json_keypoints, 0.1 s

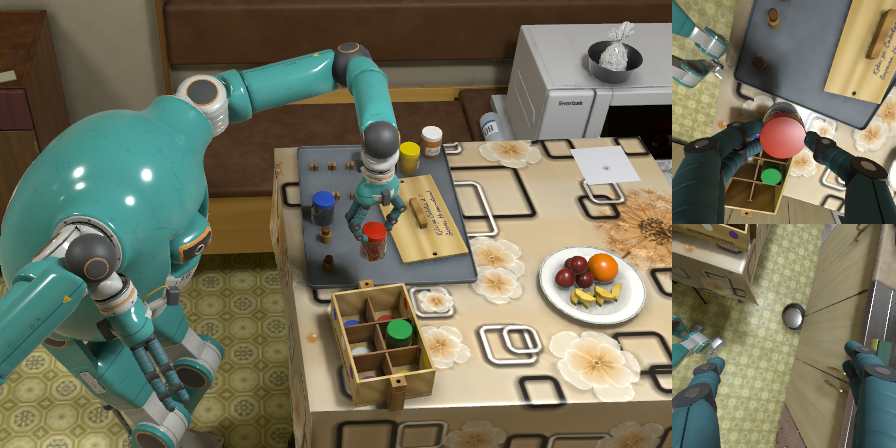R 286 -377 1083, 39 -2 -92, 62 -73 28, 126, tips 0 -75 146, 12 74 147, -12 74 147. L 474 179 943, 1 2 -100, 74 67 2, 42, tips 0 30 145, 12 -29 146, -12 -29 147. Base. Camera 770 -1122 2241, -20 69 -70, 95 31 3
{"right": {"points": [239.2, -375.1, 1193.0, 240.7, -323.6, 1062.3, 331.7, -430.4, 1102.9], "thumb": [0.0, -74.9, 145.6], "index": [11.5, 73.6, 146.7], "middle": [-11.5, 73.6, 146.7]}, "left": {"points": [472.3, 176.9, 1063.1, 496.8, 200.1, 943.9, 451.2, 158.7, 942.4], "thumb": [0.0, 29.7, 145.0], "index": [11.5, -29.2, 146.4], "middle": [-11.5, -28.9, 146.6]}, "base": [0.0, 0.0, 0.000]}

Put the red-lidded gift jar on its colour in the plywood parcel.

{"right": {"points": [238.9, -375.4, 1193.0, 240.5, -323.8, 1062.4, 331.6, -430.6, 1103.0]}, "left": {"points": [492.5, 152.2, 1065.1, 509.4, 172.9, 945.8, 480.2, 136.5, 944.5], "thumb": [0.0, 3.3, 135.4], "index": [11.5, -8.2, 140.4], "middle": [-11.5, -7.9, 140.6]}, "base": [-0.2, -0.1, 0.000]}
